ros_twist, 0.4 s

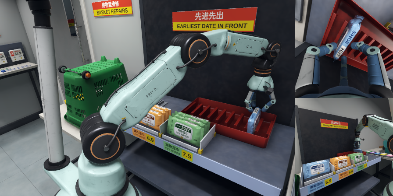R 562 -280 125, 0 -1 -100, -4 100 -1, 42, tips 0 -29 147, 25 14 147, -25 15 147. Base. Camera -287 -429 556, 66 62 -43, 65 -75 -8

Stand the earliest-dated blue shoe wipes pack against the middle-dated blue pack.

twist: {linear: {x: -0.005, y: 0.012, z: -0.089}, angular: {x: -0.09, y: 0.00, z: 0.00}}
gripper: {position: 0.042}
thumb: {thumb_x: 0.000, thumb_y: 0.000, thumb_z: 0.000}
index: {index_x: 0.000, index_y: 0.000, index_z: 0.000}
middle: {middle_x: 0.000, middle_y: 0.000, middle_z: 0.000}
cmd_vel: {linear: {x: 0.000, y: 0.000}, angular: {z: 0.000}}
